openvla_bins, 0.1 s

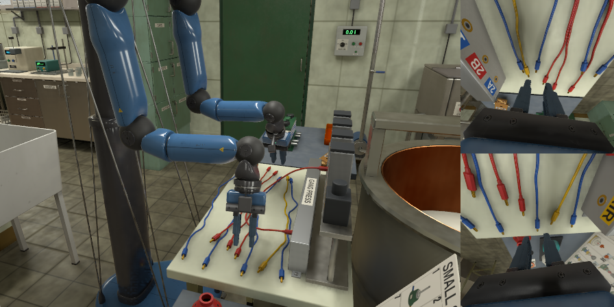R 34 217 815, -6 100 0, 99 6 -14, 27. L 187 23 1263, 17 74 65, -89 -17 43, 27. Base. Camera 584, 0 -93 -37

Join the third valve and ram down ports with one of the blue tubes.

128 134 130 128 138 131 73 130 137 132 128 116 123 73 128 128 128
